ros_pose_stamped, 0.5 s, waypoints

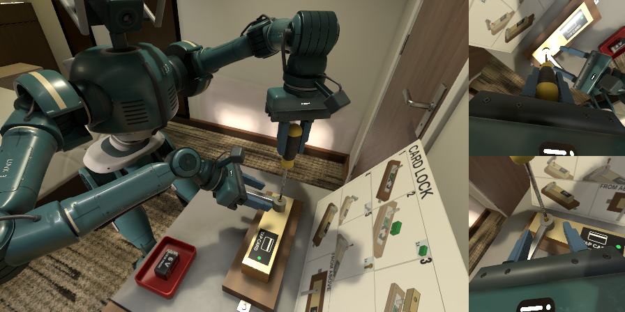R 499 -8 118, 60 58 -55, 70 -72 -1, 58. L 535 22 254, 0 -1 -100, -70 -72 1, 29. Base. Camera 673 -367 524, -47 65 -59, 81 59 1
right_pose: {position: {x: 0.4987, y: -0.0084, z: 0.1176}, orientation: {x: -0.817, y: -0.329, z: -0.438, w: 0.182}}
right_gripper: {position: 0.0584}
left_pose: {position: {x: 0.5346, y: 0.0221, z: 0.2544}, orientation: {x: 0.926, y: -0.376, z: 0.002, w: 0.005}}
left_gripper: {position: 0.0289}
base: {forward: 0.0000, left: 0.0000, turn_left: 0.000}

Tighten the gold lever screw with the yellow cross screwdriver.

left_pose: {position: {x: 0.5339, y: 0.0222, z: 0.2419}, orientation: {x: 0.914, y: -0.407, z: 0.001, w: 0.006}}
left_gripper: {position: 0.0003}
base: {forward: -0.0002, left: 0.0000, turn_left: 0.000}
